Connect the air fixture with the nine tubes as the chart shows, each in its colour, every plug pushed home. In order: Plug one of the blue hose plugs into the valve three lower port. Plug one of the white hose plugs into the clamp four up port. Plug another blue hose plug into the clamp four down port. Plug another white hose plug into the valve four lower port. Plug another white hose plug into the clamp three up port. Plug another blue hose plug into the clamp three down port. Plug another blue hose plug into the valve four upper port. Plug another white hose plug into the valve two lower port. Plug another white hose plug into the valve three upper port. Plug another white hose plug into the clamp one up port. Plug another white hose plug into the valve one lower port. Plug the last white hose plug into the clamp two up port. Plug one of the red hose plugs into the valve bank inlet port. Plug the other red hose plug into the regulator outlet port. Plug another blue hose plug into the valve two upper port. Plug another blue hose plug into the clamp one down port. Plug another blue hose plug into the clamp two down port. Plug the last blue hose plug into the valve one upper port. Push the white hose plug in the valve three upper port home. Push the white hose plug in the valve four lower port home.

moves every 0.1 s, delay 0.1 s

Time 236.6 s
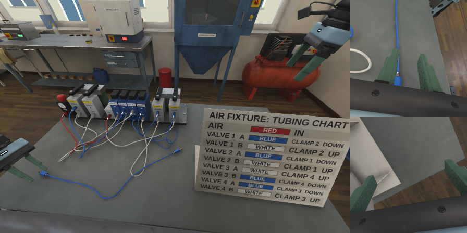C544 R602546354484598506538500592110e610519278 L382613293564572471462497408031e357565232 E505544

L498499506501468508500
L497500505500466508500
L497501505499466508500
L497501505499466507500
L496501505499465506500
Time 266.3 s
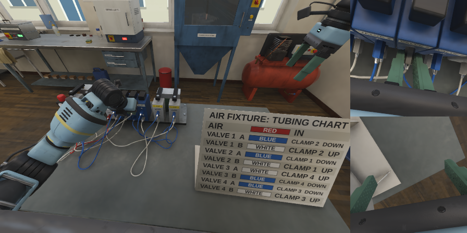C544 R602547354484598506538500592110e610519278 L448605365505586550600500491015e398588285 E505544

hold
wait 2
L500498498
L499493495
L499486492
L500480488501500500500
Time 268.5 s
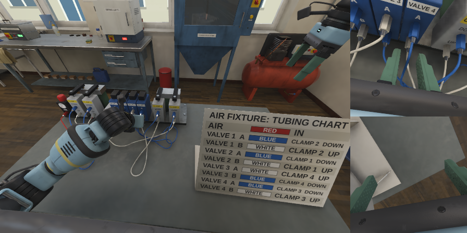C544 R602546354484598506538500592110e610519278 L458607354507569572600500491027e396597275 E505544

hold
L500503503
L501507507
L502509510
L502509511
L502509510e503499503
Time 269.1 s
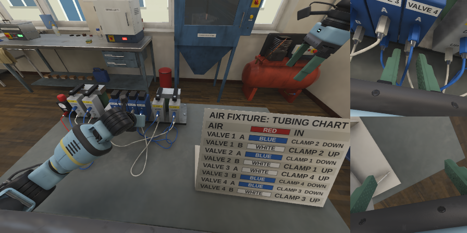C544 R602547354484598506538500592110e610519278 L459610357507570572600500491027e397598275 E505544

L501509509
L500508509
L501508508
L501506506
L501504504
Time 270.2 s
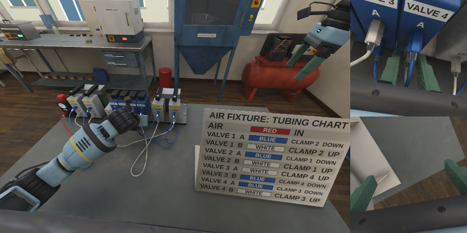C544 R602547354484598506538500592110e610519278 L459616364507569572600500491020e399599276 E505544

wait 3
L500500501
L500500503
L500500505
L500500507
L501500509
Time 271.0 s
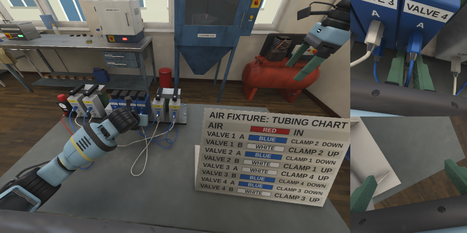C544 R602546354484598506538500592110e610519278 L459616364507570571600500491015e400599277 E505544

L501500511
L500501502500500500500
L500501502501500500500
hold
hold
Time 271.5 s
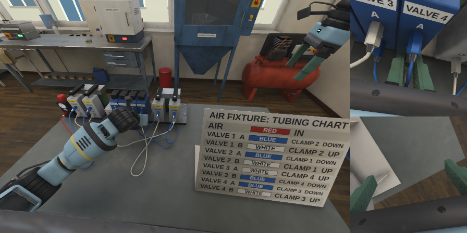C544 R602547354484598506538500592110e610519278 L459616364506570571600500491015e400598277 E505544

hold
hold
L500500501502500500500
L500500499
hold
hold
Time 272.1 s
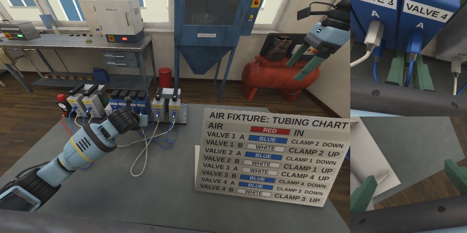C544 R602547354484598506538500592110e610519278 L459616364506569572600500491015e400599276 E505544

hold
hold
L500500499500499500512
hold
L500500500500500500500
L500500501
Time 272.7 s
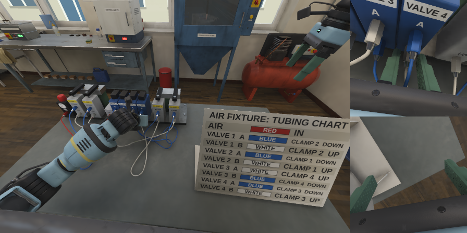C544 R602547354484598506538500592110e610519278 L459616364506569572600500492027e400599276 E505544

hold
hold
L500499499
L500496496
L499492492
L498486486
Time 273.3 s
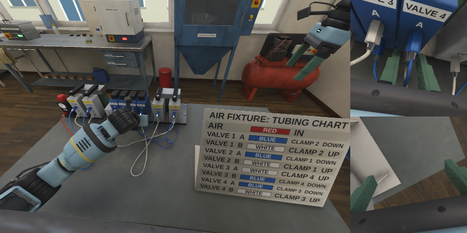C544 R602547354484598506538500592110e610519278 L459615363506569572600500492027e400599276 E505544

L498481480
L499479478
L498479478
L498479478
L497479478499500500500
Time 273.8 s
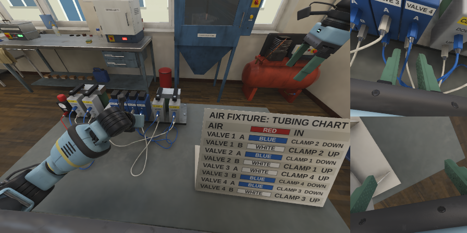C544 R602547354484598506538500592110e610519278 L458605353506569572600500492027e396597275 E505544

L492477477497500500500e490490501
L486476476496500500500e486486501
L479475476494500500500
L474476476492500500513
L468479479492499500500e474476494
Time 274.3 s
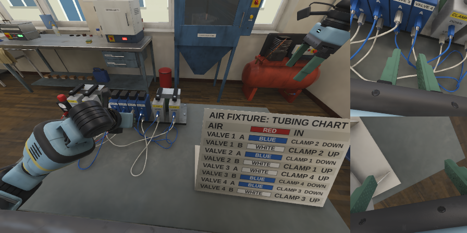C544 R602547354484598506538500592110e610519278 L452592340506573568600500492027e389592275 E505544

L462484482493498501500e465470486
L456488486494497500500e463472476
L453493489495497500500
L449497491495497500500
L448498492496496500500
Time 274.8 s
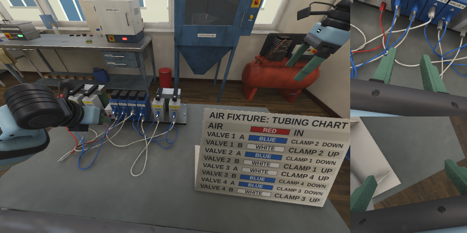C544 R602547354484598506538500592110e610519278 L431584330503581559600499495040e372578264 E505544

L452499493496496500500e475477461
L456499494496496500500e481481465
L458499494497497500500e488489470
L457498494497497501500e495504475
L460499494497497501500
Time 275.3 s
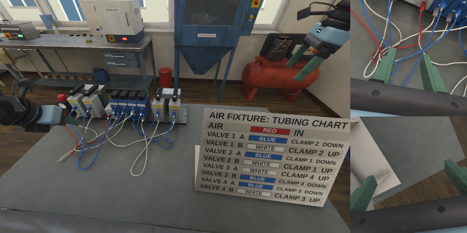C544 R602547354484598506538500592110e610519278 L405583327500585553600499502040e359567244 E505544

L470499496498497500500
L482501497498498500500
L492500499
hold
hold
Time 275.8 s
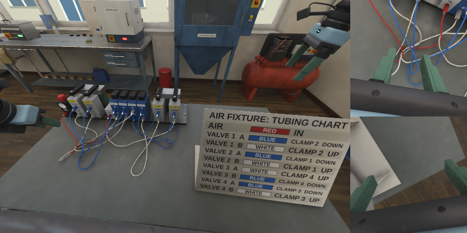C544 R602547354484598506538500592110e610519278 L391583325498587550600499505040e359572238 E505544

hold
hold
hold
hold
hold
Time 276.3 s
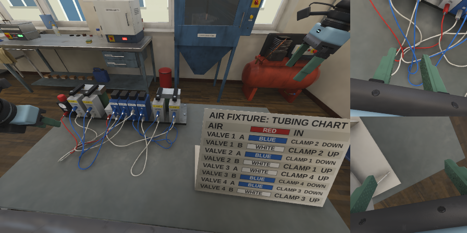C544 R602547354484598506538500592110e610519278 L391583325498587550600499505040e359572238 E505544

hold
hold
hold
hold
hold
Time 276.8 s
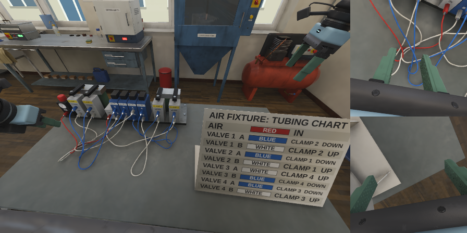C544 R602547354484598506538500592110e610519278 L391583325498587550600499505040e359572238 E505544

done
